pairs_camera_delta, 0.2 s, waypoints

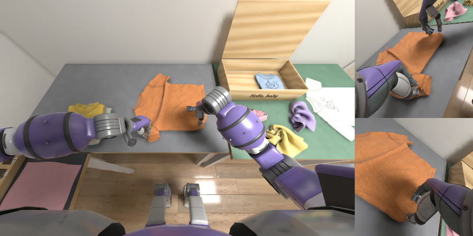R 107 6 587, 0 70 72, 0 -72 70, 37, tips 15 21 124, 21 73 125, 4 73 125, -12 73 122. L -147 75 563, 1 61 80, -47 71 -53, 0, tips 16 -38 125, 21 -51 126, 6 -48 126, -12 -47 122. Base. Head 0 62. Camera 571, 0 -47 -88

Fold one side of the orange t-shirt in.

R: position x=+4 y=+0 z=-7 rotation rx=+0.6 ry=+0.0 rz=+0.0 grip=-1 thumb thumb_x=+0 thumb_y=+0 thumb_z=+0 index index_x=+0 index_y=+1 index_z=+0 middle middle_x=+0 middle_y=+0 middle_z=+0 ring ring_x=-1 ring_y=+0 ring_z=+0 | L: position x=+0 y=+0 z=+0 grip=+1 thumb thumb_x=+4 thumb_y=-35 thumb_z=-18 index index_x=-2 index_y=+22 index_z=-11 middle middle_x=-1 middle_y=+11 middle_z=-6 ring ring_x=+0 ring_y=+0 ring_z=-1 | base forward=+0 left=+0 turn_left=+0.0
